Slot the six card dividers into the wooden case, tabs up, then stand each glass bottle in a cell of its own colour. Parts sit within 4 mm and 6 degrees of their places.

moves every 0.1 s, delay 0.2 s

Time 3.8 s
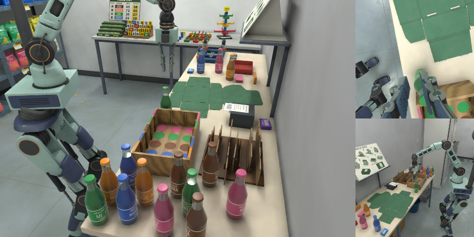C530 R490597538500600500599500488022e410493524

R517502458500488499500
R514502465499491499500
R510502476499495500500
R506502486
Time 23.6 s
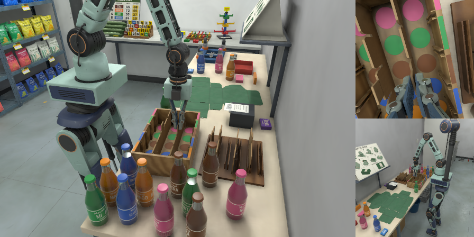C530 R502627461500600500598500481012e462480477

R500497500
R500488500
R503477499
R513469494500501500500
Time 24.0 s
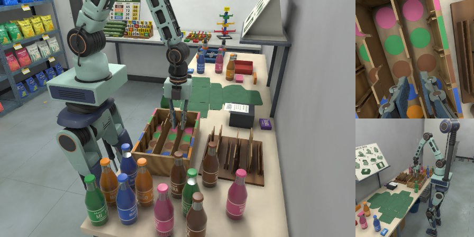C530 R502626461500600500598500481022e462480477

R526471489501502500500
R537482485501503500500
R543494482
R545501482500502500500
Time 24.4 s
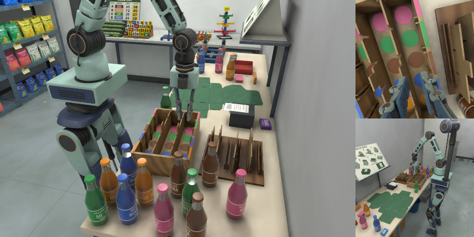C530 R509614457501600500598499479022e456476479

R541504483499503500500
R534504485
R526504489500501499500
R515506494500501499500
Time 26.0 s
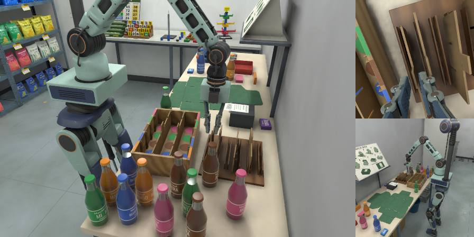C530 R533624447500600500597500474018e475492471

R500505500
R500502500
R500501500
hold
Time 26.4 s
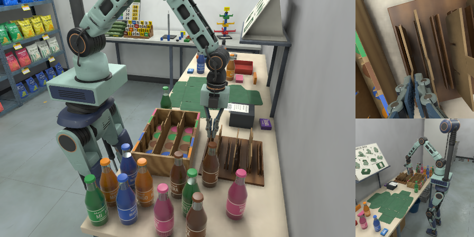C530 R533628447500600500597500475003e477494470

hold
R500488500
R500473500500501500500e490486509
R499461501500506500500
R498457503500511500500
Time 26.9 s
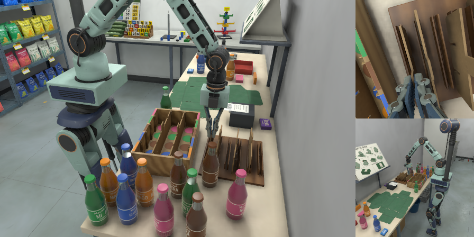C530 R533626447500600500597500475003e476493470

R495462505500515501500
R493470507500517501500
R491475509500519500500
R489478512500519500500
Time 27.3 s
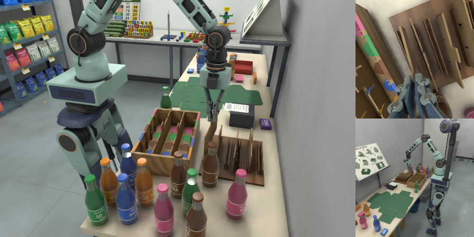C530 R532609448501600500592499461003e469485476

R486481515500519500500
R484485518500518501500
R483489519501518501500
R482492519501519501500
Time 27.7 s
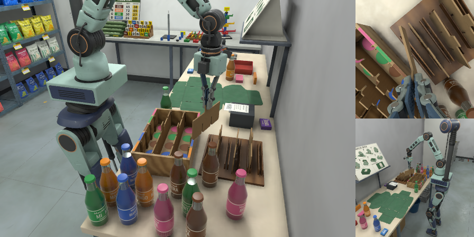C530 R527599453501600499577499436003e461478482

R481495520500519500500
R481497521500518500500
R481499521500518500500
R481500521500518501500
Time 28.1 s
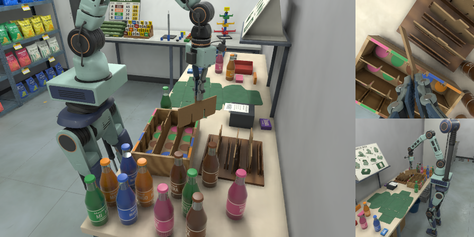C530 R519595462501600500556499417003e453473488

R481501521500519501500
R481501521500519500500
R480501521501518500500
R481500520501518500500
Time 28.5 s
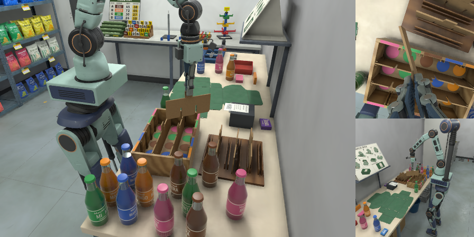C530 R512595470501600500534499406003e446469492

R481502520500519501500
R482506519500518501500
R487511515500516500500
R491514510501513500500
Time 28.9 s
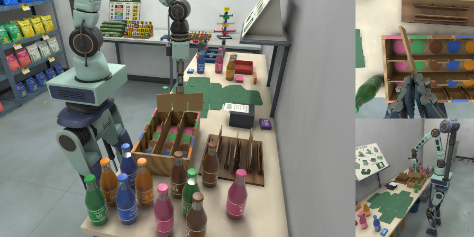C530 R503595481501600500503500400003e438467495

R495514505501509500500
R498512502500505500500
R500507501
hold
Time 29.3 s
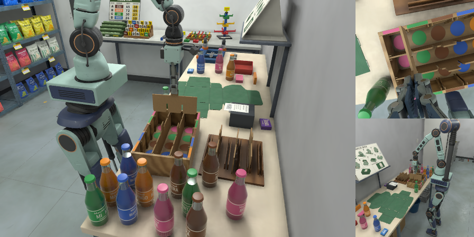C530 R498600486501600500484500401003e438467496

hold
hold
R500508500
R499516500
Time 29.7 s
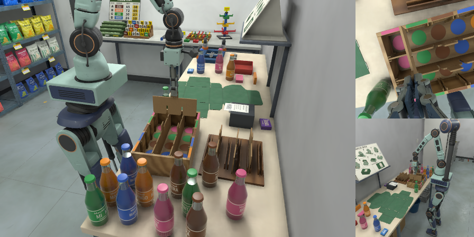C530 R498603486501600500481500402003e440467497

R500521500
R500523500
R500530500
R499535500
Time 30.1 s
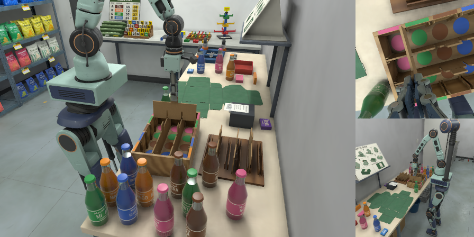C530 R498610486500600500481500402003e445469497

R499534500
R499528500
R500520500
R500514500
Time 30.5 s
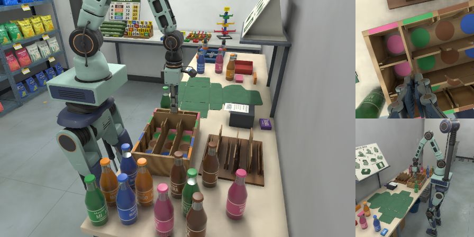C530 R498623486501600500481500402003e457474497

hold
hold
R500500500
hold
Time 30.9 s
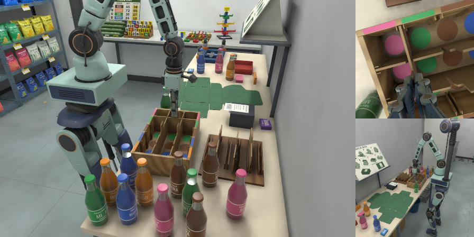C530 R498627486501600500481500402003e462478496

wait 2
R500500500500500500516
R500501500
R500503500
hold
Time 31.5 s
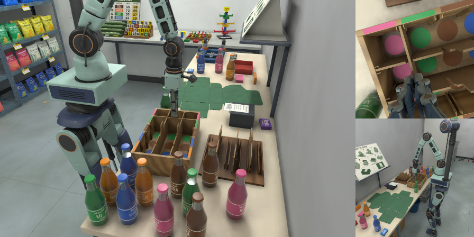C530 R498627486501600500481500402004e462478496

R500500500
R500490500
R501479499500499500500
R507476494500493500500
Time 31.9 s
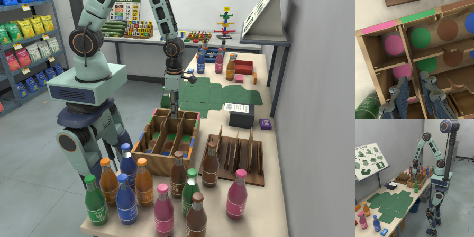C530 R498628486501600500481500402022e463478495

R515480488500486500500
R519487484500483500500
R518492485500482500500
R518496486500482501500
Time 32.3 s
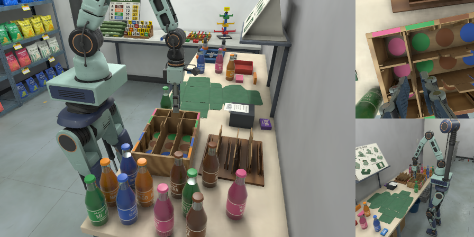C530 R501619483501600500492500400022e456474495

R518498485500482500500
R518499485500482500500
R517499485500482500500
R519499485500482500500
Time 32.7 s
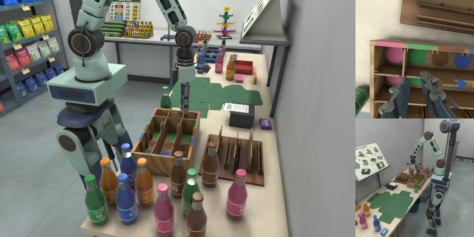C530 R509617476501600500519500402022e459476490

R518499485500482500500
R518499485500482499500
R518499486500482499500
R518499485500482499500
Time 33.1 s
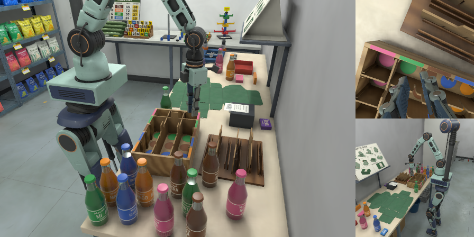C530 R517616470500600500545500411022e463479484

R518499485500482500500
R519499485500482500500
R518499485500482500500
R518499486500483499500
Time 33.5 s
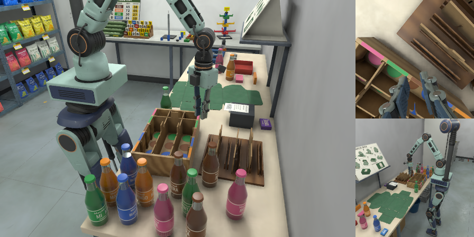C530 R525616463500600500568500427022e466482479

R518499485500482499500
R517500485500482500500
R517500485499483500500
R516499488500485499500
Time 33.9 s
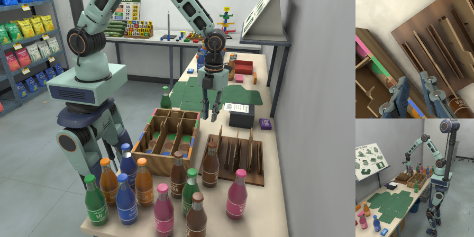C530 R533615457500600501586500449022e470486473

R514499489500487499500
R510503492500491500500
R506507495500495500500
R503505498
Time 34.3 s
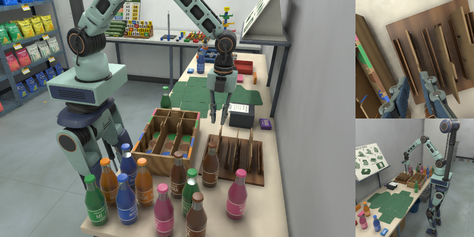C530 R540615451500600500595500470022e473491468

R501502499
hold
hold
R500508501
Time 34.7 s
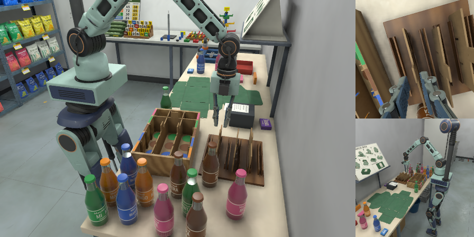C530 R542617449500600501597500474022e474493466

R499517501499500500500
R499522500
R500521500
R500516500
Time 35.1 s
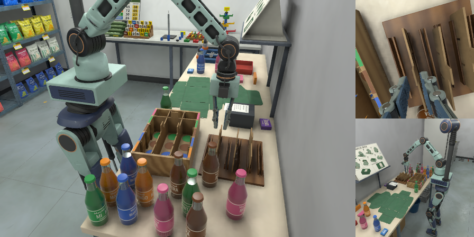C530 R541620450500600500597500474022e476495466

R501510500500500500478
R500505500
R500502500
hold
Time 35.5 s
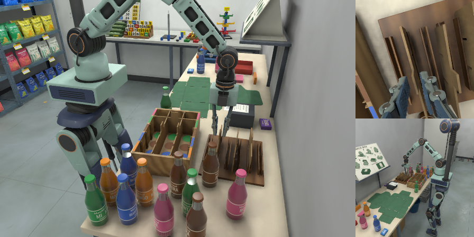C530 R542628450500600500597500474021e479498465

hold
hold
hold
R500487500
R500472500
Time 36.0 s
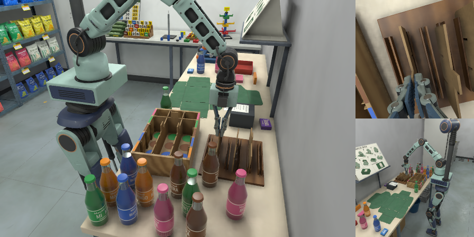C530 R541628450500600500597500474003e479499465

R500458500
R499451500500501500500
R495452502500506500500
R489458505500512500500
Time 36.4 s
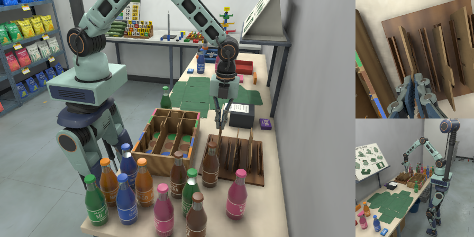C530 R541617450501600499597499475003e474493467

R483468508500516501500
R479478509501518501500
R476486510501519500500
R474489511500519500500
